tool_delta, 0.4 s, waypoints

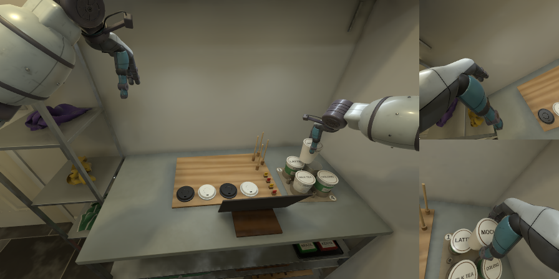R 513 500 653, 1 100 -1, 50 0 86, 79, tips 21 8 153, 34 108 154, 9 107 155. L -277 185 574, 0 100 0, 12 0 -99, 119, tips 22 14 152, 30 -130 154, 6 -130 154. Base. Camera 746, 0 58 81, 100 0 0

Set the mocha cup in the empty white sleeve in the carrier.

R450549529499501501486t500510500i499494500m500495499 L500500499500500500500 B500500500
